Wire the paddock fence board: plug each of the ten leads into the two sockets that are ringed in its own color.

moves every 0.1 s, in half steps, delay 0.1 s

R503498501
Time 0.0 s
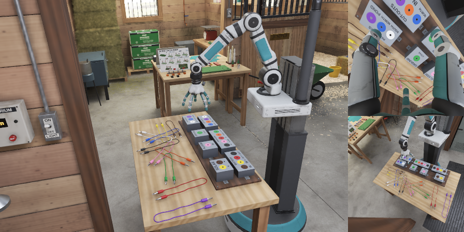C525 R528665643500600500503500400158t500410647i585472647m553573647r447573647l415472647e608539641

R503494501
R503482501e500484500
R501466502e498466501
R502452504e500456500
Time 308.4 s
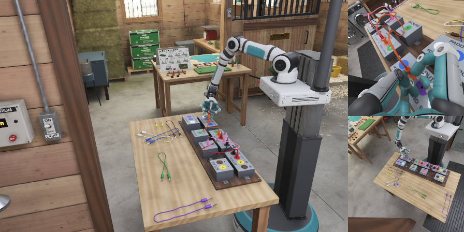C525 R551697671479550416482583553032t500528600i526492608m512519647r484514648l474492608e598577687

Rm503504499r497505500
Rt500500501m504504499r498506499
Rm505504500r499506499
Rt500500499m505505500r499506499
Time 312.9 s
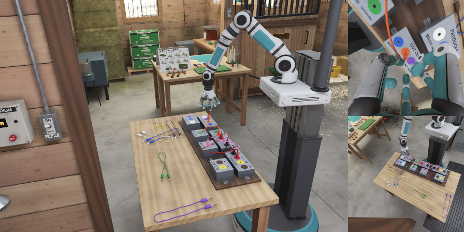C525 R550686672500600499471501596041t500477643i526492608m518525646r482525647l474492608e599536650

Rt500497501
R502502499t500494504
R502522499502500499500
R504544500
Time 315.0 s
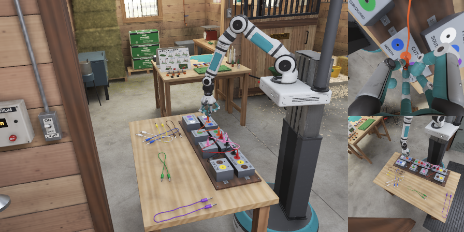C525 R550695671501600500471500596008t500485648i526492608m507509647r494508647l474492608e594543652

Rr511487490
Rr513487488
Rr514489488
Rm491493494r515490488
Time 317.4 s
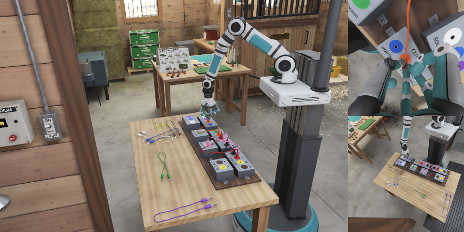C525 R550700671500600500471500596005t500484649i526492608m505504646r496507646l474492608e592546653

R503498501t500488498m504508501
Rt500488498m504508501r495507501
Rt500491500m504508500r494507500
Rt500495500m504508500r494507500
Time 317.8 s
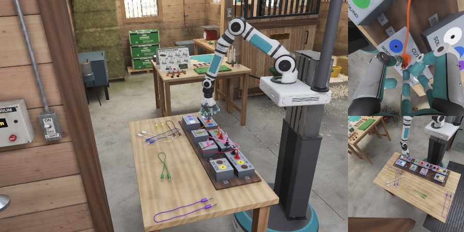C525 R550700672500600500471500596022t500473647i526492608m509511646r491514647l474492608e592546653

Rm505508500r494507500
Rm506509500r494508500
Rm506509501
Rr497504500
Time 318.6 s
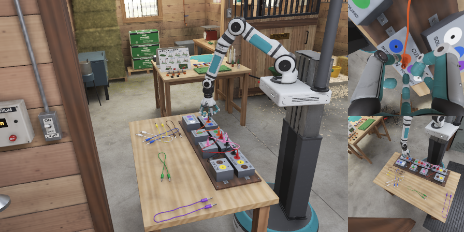C525 R550699671500600500471500596045t500470647i526492608m518525647r482524647l474492608e592546653

R504424500
R503426501
R500428500
R500434500
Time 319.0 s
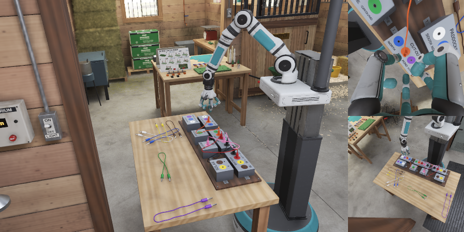C525 R550683672500600500471500596045t500470647i526492608m518525647r482524647l474492608e599536650

R502458499
hold
hold
hold
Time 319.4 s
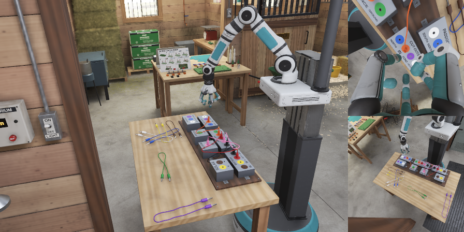C525 R550676671500600500471500596045t500470647i526492608m518525647r482524647l474492608e604530648

R503498501 B501500500
B507502500
B517504500
B529506500
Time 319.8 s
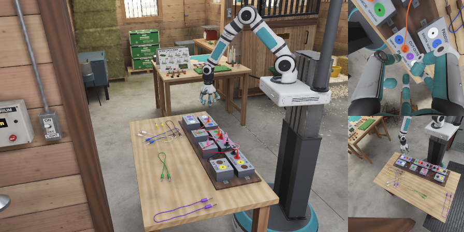C525 R548676671500600500471500596045t500470647i526492608m518525647r482524647l474492608e601531647

B537508500
B539509501
R499500498 B536508501
B529506500
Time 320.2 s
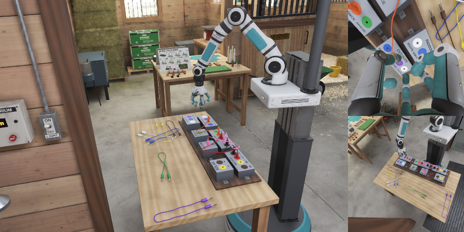C525 R532677667500600500471500596045t500470647i526492608m518525647r482524647l474492608e589531644

B518504500
hold
hold
hold
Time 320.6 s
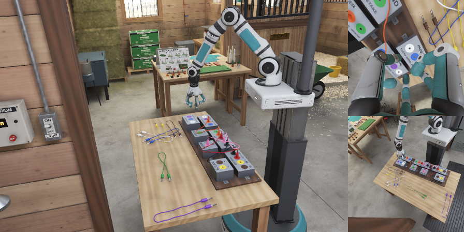C525 R527676665500600500471500596045t500470647i526492608m518525647r482524647l474492608e581530641

hold
hold
hold
hold
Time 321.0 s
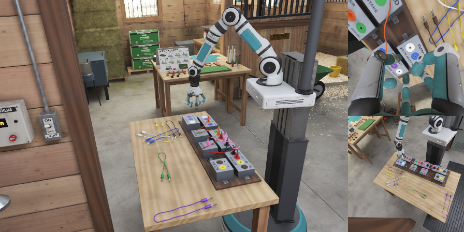C525 R526676665500600500471500596045t500470647i526492608m518525647r482524647l474492608e581531641

hold
hold
hold
R496484486506486504500
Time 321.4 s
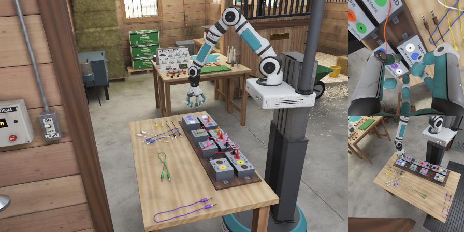C525 R526676665500600500471500596045t500470647i526492608m518525647r482524647l474492608e581530641

R492472471514472507500
R489472459515468509500
R487482455512468508500
R486488454512466508500
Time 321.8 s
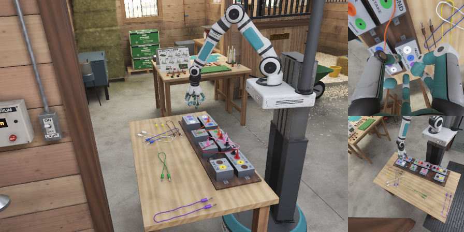C525 R524672659494599508453490588045t500470647i526492608m518525647r482524647l474492608e583527636

R486492454512464508500
R486494452509464507500
R486496452508466508500
R484496453508466509500
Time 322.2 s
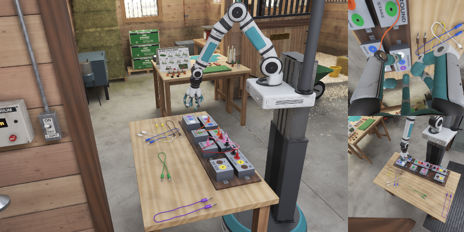C525 R520670647484598514430479569045t500470647i526492608m518525647r482524647l474492608e585524628

R485498450508466508500
R485498450506466508500
R483500451504464509500
R484502448504464509500
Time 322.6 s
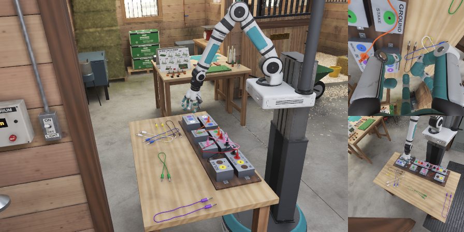C525 R515670636474596514417471547045t500470647i526492608m518525647r482524647l474492608e585524623

R484502448504464509500
R481502447502464510500
R481504447500464509500
R483504446500464509500
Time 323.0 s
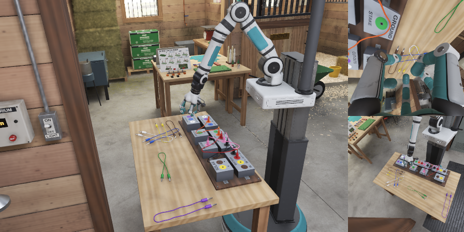C525 R511671624465593507409464522045t500470647i526492608m518525647r482524647l474492608e584524619

R483504446500464509500
R482506444497464508500
R480508443497466508500
R480508443495466509500
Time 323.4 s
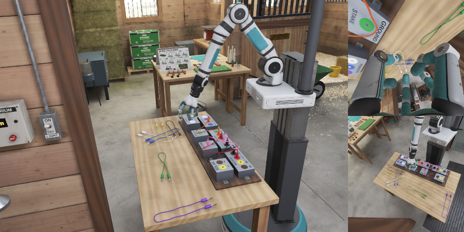C525 R507672612460591498409460500045t500470647i526492608m518525647r482524647l474492608e582525616

R480510443495464509500
R480510443494464507500
R480510443494464507500
R480510443494464507500
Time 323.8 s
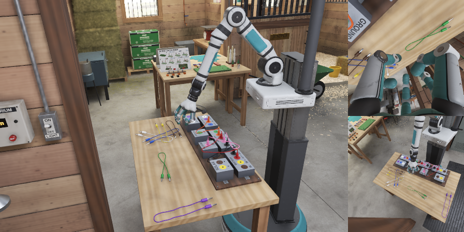C525 R501674599457589484414454478045t500470647i526492608m518525647r482524647l474492608e578529614

R479512442493464505500
R479512442493464505500
R478512444493464505500
R479514446493464505500
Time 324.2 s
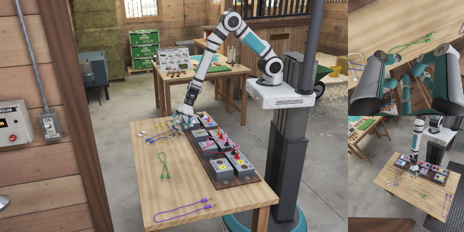C525 R496678585460586469425450457045t500470647i526492608m518525647r482524647l474492608e572534611

R479516446493464505500
R478516444493464505500
R478518444495464504500
R479520446495464504500
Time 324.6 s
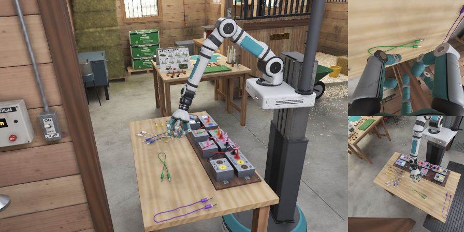C525 R491681572468584455441446441045t500470647i526492608m518525647r482524647l474492608e566541609

R480520448497462503500
R480522448497462503500
R480524448498464505500
R480526450500464504500
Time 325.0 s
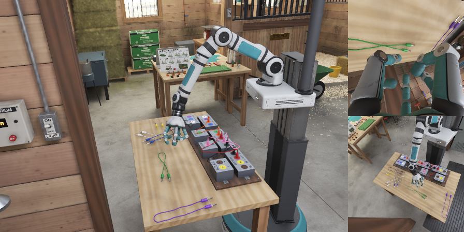C525 R486688558482582446464443426045t500470647i526492608m518525647r482524647l474492608e558554604

R481526451500464504500
R482530453502464504500
R483536455504464505500
R484542459504466505500
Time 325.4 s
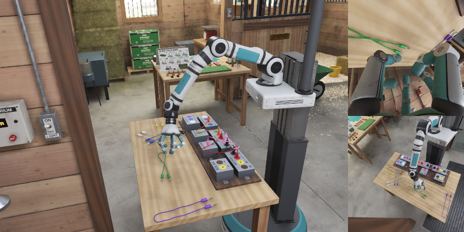C525 R482695547495583444488444418045t500470647i526492608m518525647r482524647l474492608e552568598

R487546464504466505500
R491550474507468506500
R493550483509472505500
R497530493505482502500
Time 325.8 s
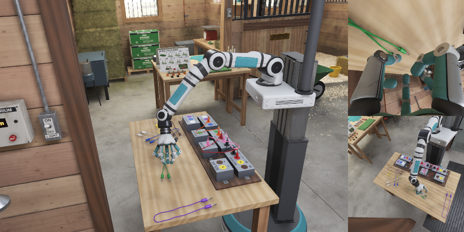C525 R480706541506586449510448415045t500470647i526492608m518525647r482524647l474492608e549584594

hold
hold
hold
hold
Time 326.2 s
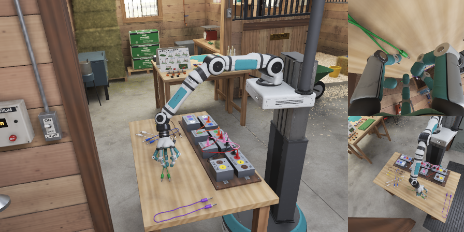C525 R480708540507586450512449415045t500470647i526492608m518525647r482524647l474492608e549586594

hold
hold
R502496504
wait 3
R503498501t500512502m503503500r497504500
Rt500520496
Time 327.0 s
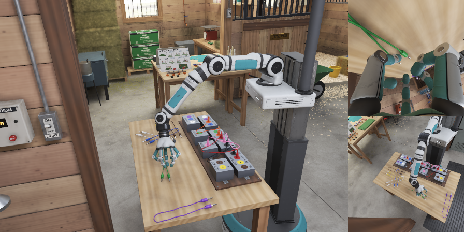C525 R479707541507586449512449415045t500470647i526492608m518525647r482524647l474492608e549586594

Rt500528487m502503500
Rt500532476r499501500
Rt500527477
Rt500521480
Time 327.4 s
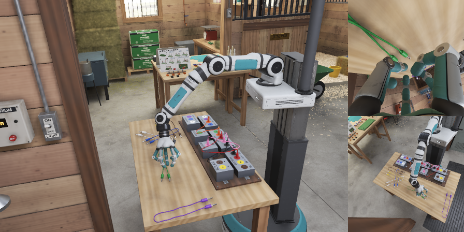C525 R479708540507586449512449415031t500498636i526492608m520528647r480528647l474492608e549586594

Rt500517479
Rt500514479
Rt500509484
hold
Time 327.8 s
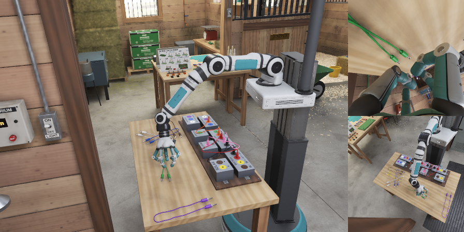C525 R479708540507586449512449415048t500526605i526492608m520528647r480528647l474492608e549586594

hold
R503530501
R503562501
R503566503
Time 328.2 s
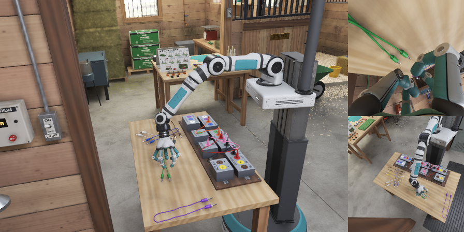C525 R480712540508586450512449415049t500528600i526492608m520528647r480528647l474492608e548593593

R501546502
R502530504
R503518503
R503508501
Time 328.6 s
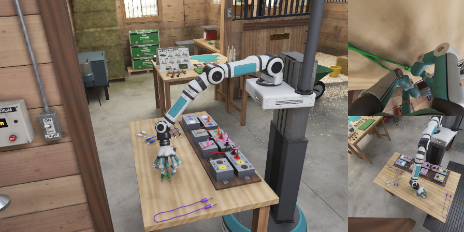C525 R480722540508586449512449415049t500528600i526492608m520528647r480528647l474492608e548600594

hold
hold
hold
R502496504m497495501r503496501
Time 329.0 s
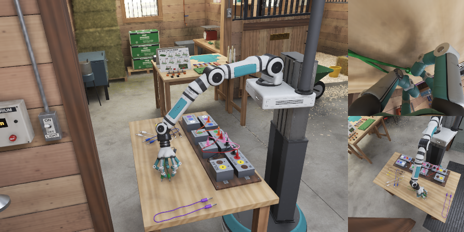C525 R480723540507586449512449415049t500528600i526492608m520528647r480528647l474492608e548601593

hold
Rr503496501
Rm497496501r503495501
Rm497496501r503495501
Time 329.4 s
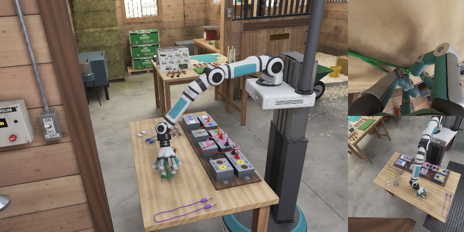C525 R479723541507586449512449415043t500528600i526492608m517524648r482524648l474492608e548601594

Rm497496501r503495501
Rm496495500r504495500
Rt500500499m495494498r505494498
Rm495493498r505493498
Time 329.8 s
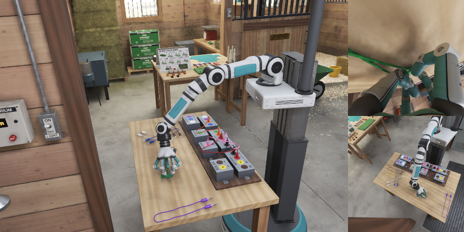C525 R480723540507586449512449415035t500528600i526492608m514519649r486519649l474492608e548601594

Rm494493497r506493497
Rt500500501m493493497r507493497
Rm491494496r509494496
Rm489495496r512495495
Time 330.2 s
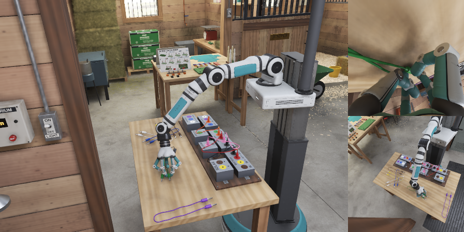C525 R479723540507586449512449415028t500528600i526492608m513514648r487514648l474492608e548601594

Rm487495495r514495494
Rm486495494
hold
R503498501
R503494501
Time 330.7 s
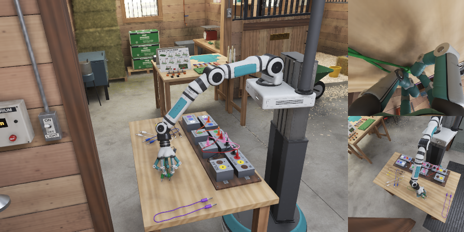C525 R479723540507586449512449415027t500528600i526492608m512513648r487513647l474492608e548601594

R503486503
R502474504
R502456504498504501500
R503430501494516502500
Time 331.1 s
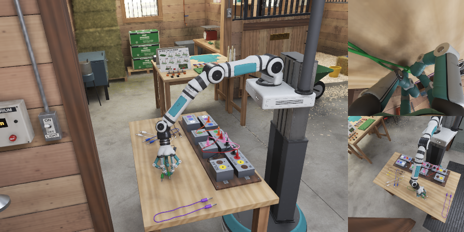C525 R479719541507586449512449415026t500528600i526492608m512512647r488512647l474492608e548598594

R504410500491528504500
R505398502491532504500
R504412505493526505500
R503452503
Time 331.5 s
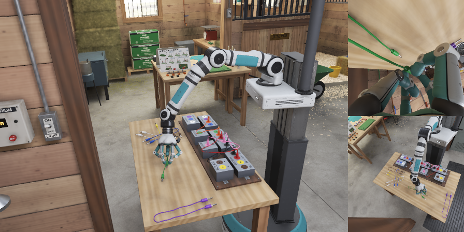C525 R479698541492583444496444418026t500528600i526492608m512512647r488512647l474492608e552572595

R503488501
hold
hold
hold
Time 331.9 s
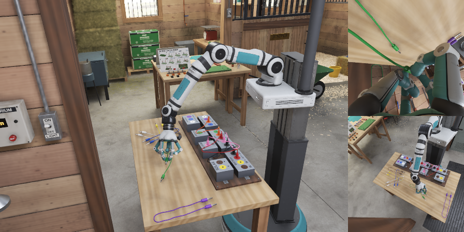C525 R479697540491582444495444418026t500528600i526492608m512512647r488512647l474492608e552571595

hold
R511458515506508513500
R522420530513514525500
R537412545521516528500
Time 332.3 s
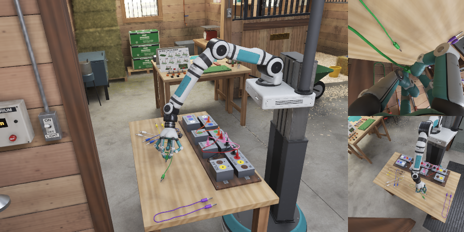C525 R481688543481583448496447415026t500528600i526492608m512512647r488512647l474492608e557558595

R545432559524516525500
R547446567527516521500
R547456569529516518500
R548462571532514514500
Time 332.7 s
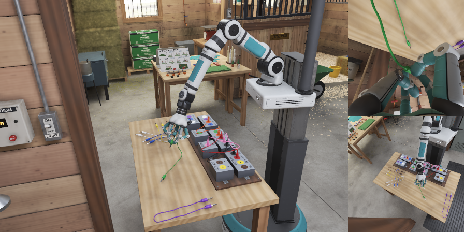C525 R489677556463586466493461408026t500528600i526492608m512512647r488512647l474492608e568542596

R549466573534512514500
R550472570535510511500
R550478570536510508500
R550482570537510504500
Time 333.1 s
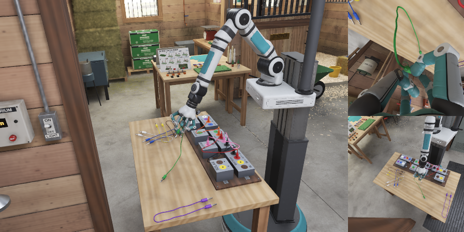C525 R499670571453588491488484402026t500528600i526492608m512512647r488512647l474492608e580530597

R548482571538510501500
R545484570539510499500
R544486566538512497500
R543488564536512493500
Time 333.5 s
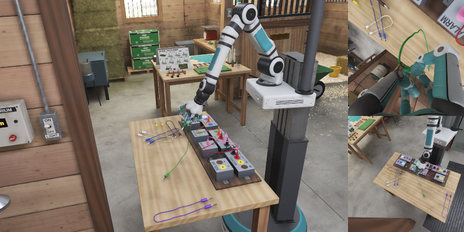C525 R509666587453586519481511402026t500528600i526492608m512512647r488512647l474492608e587525597

R540490563535512491500
R538492562536512487500
R537494560535512485500
R536496558532514484500
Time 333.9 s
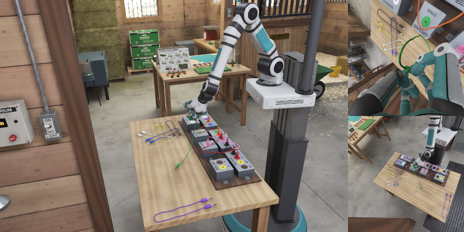C525 R518664601462581545475538411026t500528600i526492608m512512647r488512647l474492608e588525596

R535500557529516481500
R533502556526518480500
R529504553525518478500
R530512548525518476500
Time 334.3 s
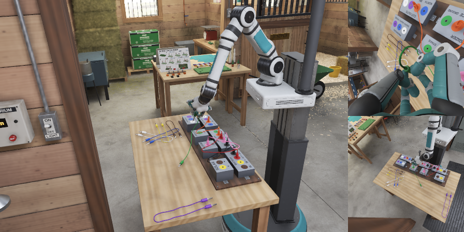C525 R526664615483572567472562426026t500528600i526492608m512512647r488512647l474492608e582529594

R525520543522518475500
R517536530521516473500
R506552515521514473500
R502564504519514472500
